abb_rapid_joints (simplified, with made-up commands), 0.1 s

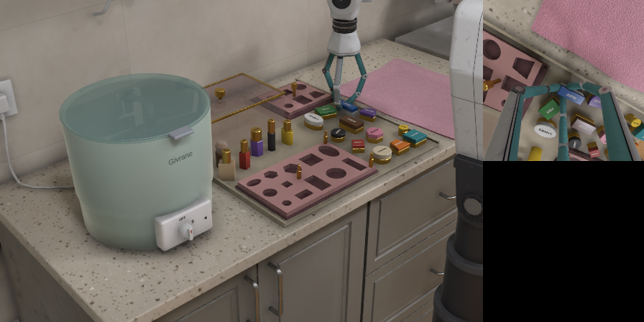R joints 59 57 -65 77 -106 85 27, 560 -372 28, 0 0 -100, -99 17 0, 17, tips 0 -14 198, 13 7 198, -14 7 198. Torso joints 435. Base. Camera -387 1062 879, 58 -63 -51, -75 -66 -4
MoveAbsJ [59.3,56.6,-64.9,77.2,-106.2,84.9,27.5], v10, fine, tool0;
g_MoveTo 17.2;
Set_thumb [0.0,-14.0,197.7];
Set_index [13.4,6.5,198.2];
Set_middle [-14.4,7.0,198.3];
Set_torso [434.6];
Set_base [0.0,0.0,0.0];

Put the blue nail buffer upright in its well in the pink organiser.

g_MoveTo 2.2;
Set_thumb [0.0,-3.8,194.0];
Set_index [-5.6,-1.5,191.2];
Set_middle [4.8,-1.0,191.3];
Set_base [0.0,0.2,0.0];
